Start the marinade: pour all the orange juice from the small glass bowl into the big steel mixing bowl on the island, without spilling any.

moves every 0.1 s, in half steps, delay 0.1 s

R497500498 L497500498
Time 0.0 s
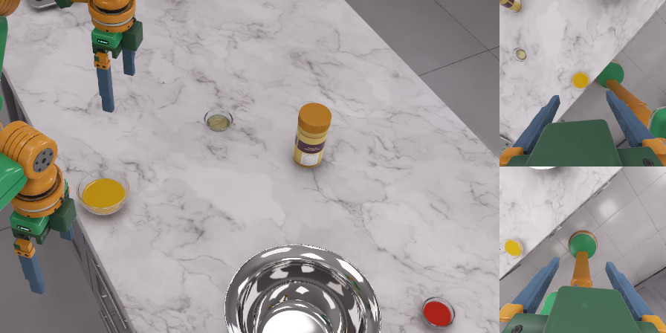C551 R446724392500600501474501404080e415676353 L459719473500600500474500403080e412678480

L496506502
L496514507498502499500
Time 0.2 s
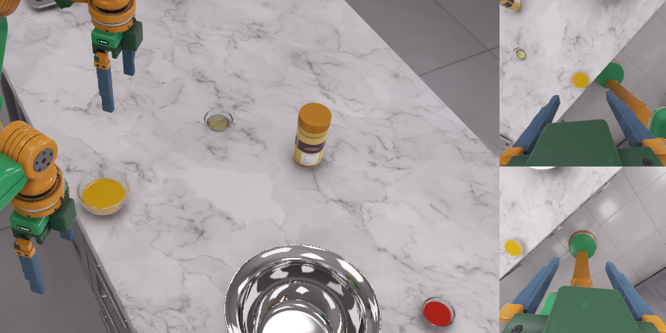C551 R446724392500600500474501404080e415676353 L459720473500600500474500403080e412678480

L492532516495504497500
L489552529492508495492
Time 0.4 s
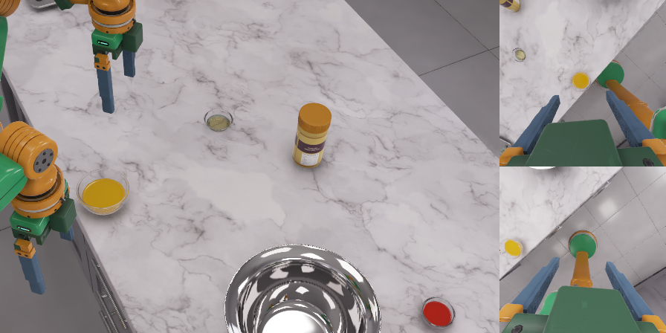C551 R446724392500600501474501404080e415676353 L459722474500600499474499404080e412679481

L485568538490510494500
L485582543488512493490e467568548
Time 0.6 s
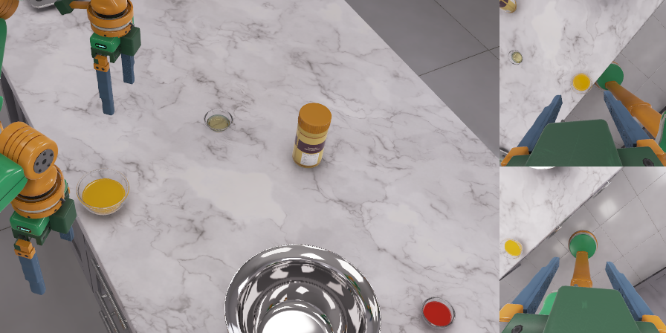C551 R446724392500600501474501404080e415676353 L458729478503600495470496405072e410684486

L485590543486514491500e463564536
L485592543486514491487
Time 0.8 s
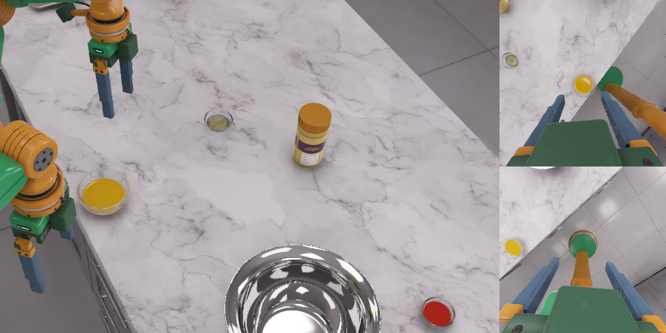C551 R446724393500600501474501404080e415676353 L457739483506599488466491407062e406692492

L484592540486516491500
L485592538485518490487
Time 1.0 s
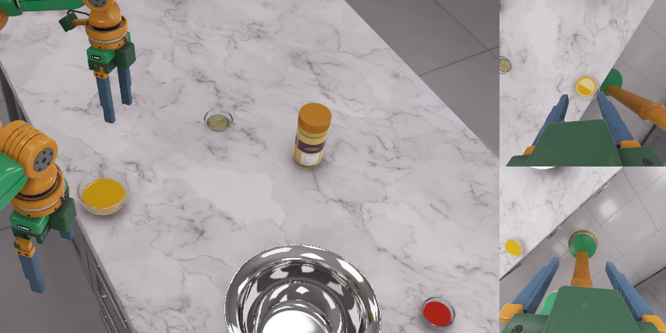C551 R446724392500600501474501404080e415676352 L456749488508598481460486409049e402699495

L485594538483518489500
L486596534481518488496
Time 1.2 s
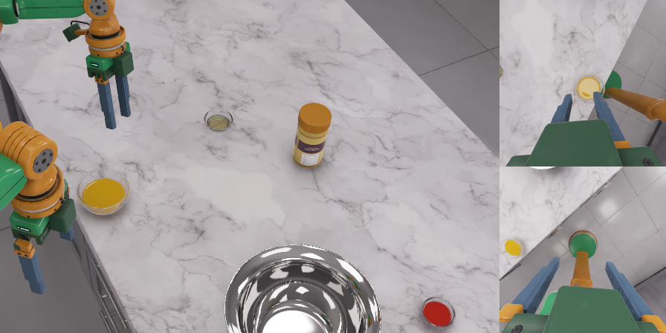C551 R446724392500600501474501404080e415676352 L455759492511596473453481414036e399704496

L487596528478520486500
L488594519476524485500
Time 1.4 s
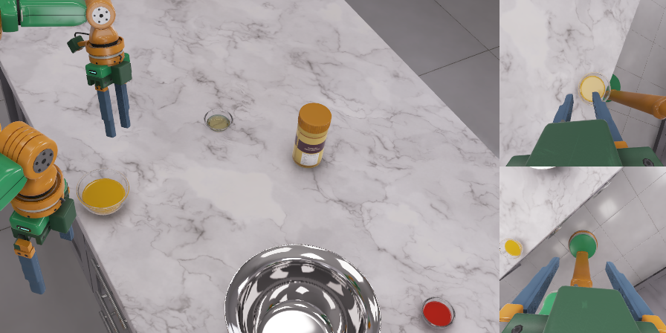C551 R446724392500600501474501404080e415676352 L454770495513592463446476420032e399708497

L491584506476524485500
L494568494478520486500
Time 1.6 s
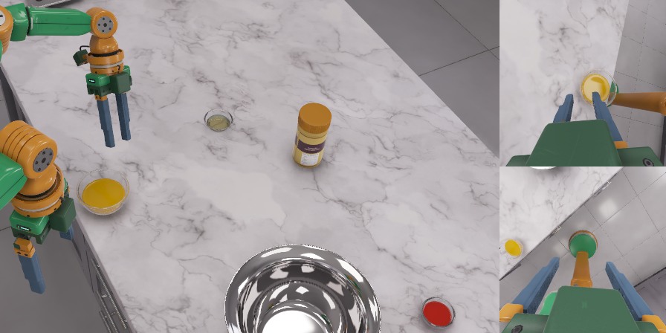C551 R446724392500600501474501404080e415676352 L453781497515586452437471428032e402713498

L498546489488514490500
L499528490
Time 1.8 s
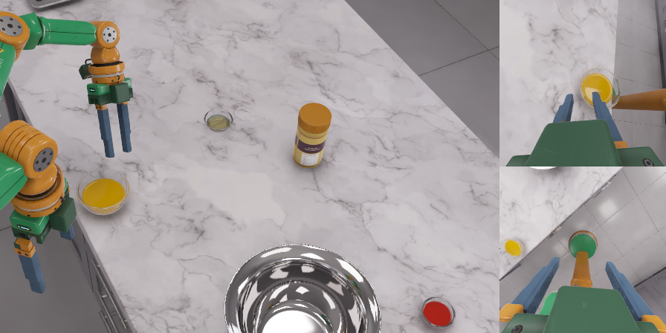C551 R446724393500600501474501404080e415676352 L453788496515581443430468436032e407718499

L497514493
hold
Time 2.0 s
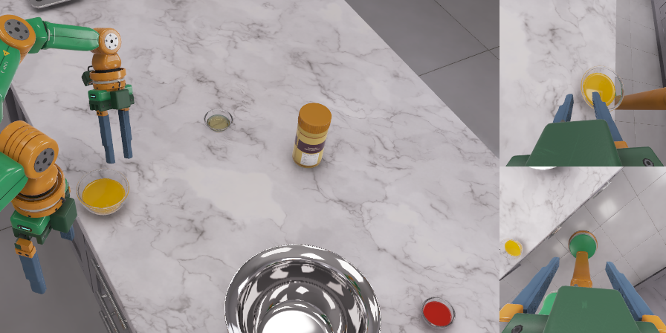C551 R446724392500600500474501404080e415676352 L453790495516581443429469437032e409720499

hold
hold
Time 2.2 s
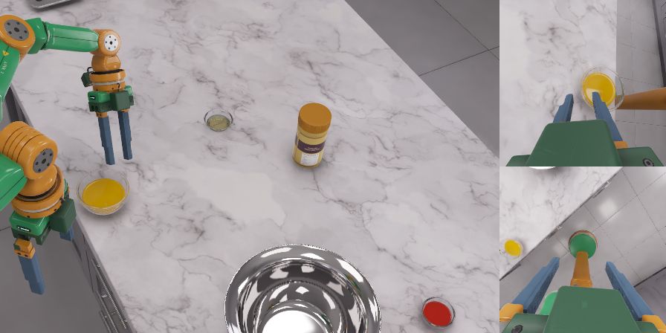C551 R446724392500600501474501404080e415676352 L453790495516581443429469436032e409720499

hold
hold
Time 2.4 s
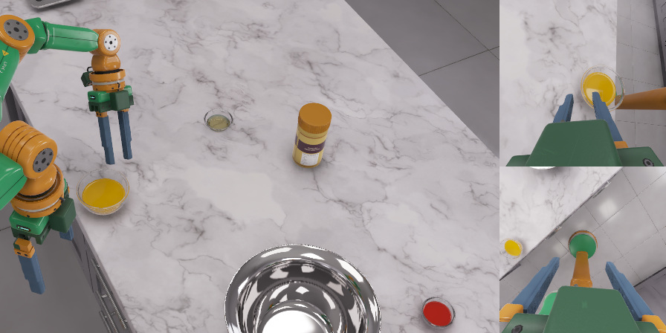C551 R446724392500600500474500404080e415676352 L453790495516581444429469436032e409720499

L498498496
L496498495
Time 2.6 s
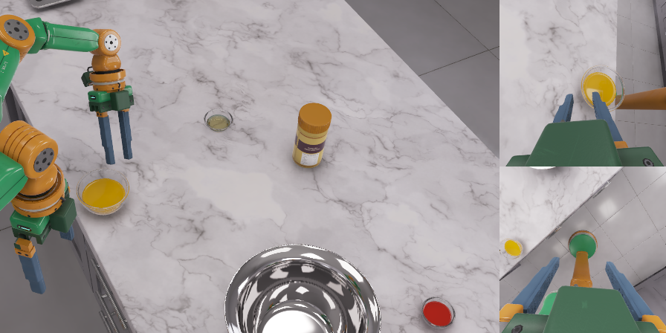C551 R446724392500600500474500404080e415676352 L453790495516581444429469436032e409720499

hold
hold
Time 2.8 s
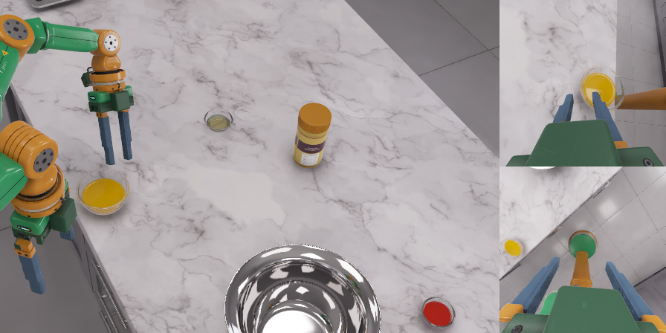C551 R446724392500600500474500404080e415676352 L453790494516581444429469436032e408719499

hold
L500502493
L501510487
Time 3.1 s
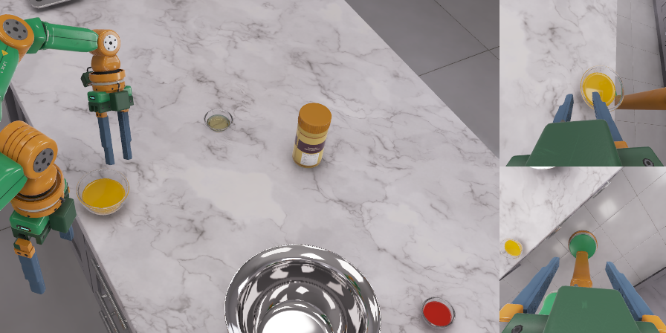C551 R446724392500600500474500404080e415676352 L453790494516581444429469436032e408719499

L503520481
L503528476
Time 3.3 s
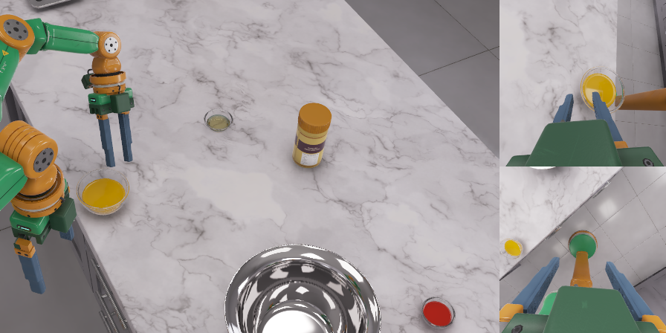C551 R446724392500600500474500404080e415676352 L454792493515581444430469436032e408720499

L503528476
L503524481
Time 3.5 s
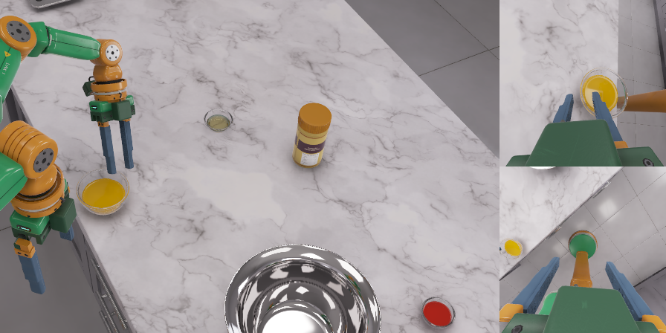C551 R446724392500600500474500404080e415676352 L454795491515581443429469436032e409720499

L501516487
L498508492
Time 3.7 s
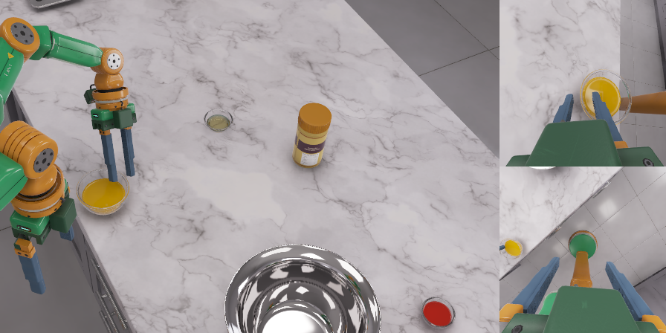C551 R446724392500600500474501404080e415676352 L455798489515581443430469436032e411721499

hold
L497500498
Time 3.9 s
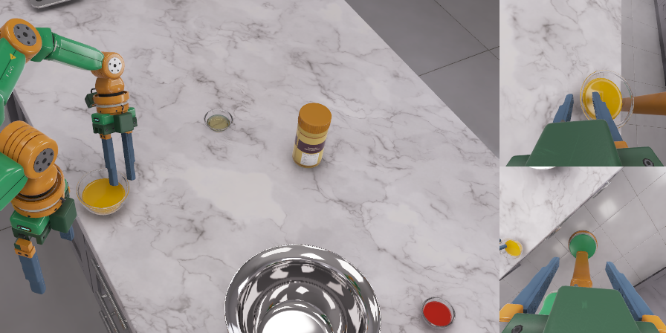C551 R446724392500600500474500404080e415676352 L455799488515581444430469436032e411721499

L498500499500500500468
hold
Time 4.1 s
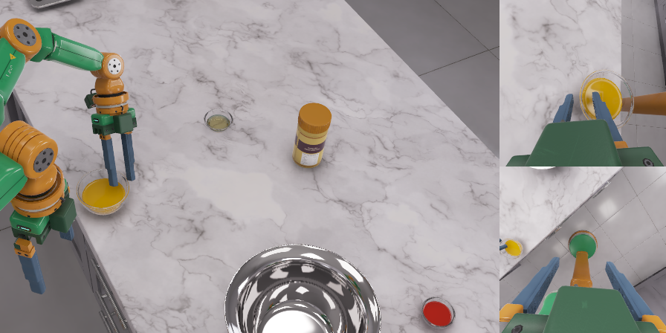C551 R446724392500600500474500404080e415676352 L455799488515581444430469436032e411721499

hold
hold
